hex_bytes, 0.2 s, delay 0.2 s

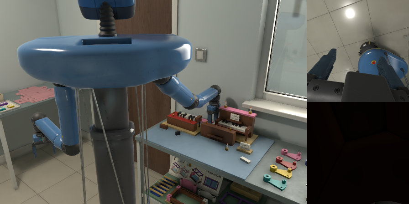R 399 791 1644, 0 100 0, -70 0 -71, 64. L -652 843 1343, 0 100 0, 92 0 39, 94. Base. Camera 1563, 0 37 93, 100 1 0

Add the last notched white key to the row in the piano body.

8047FB83D800800800509800800800800800800000800800800
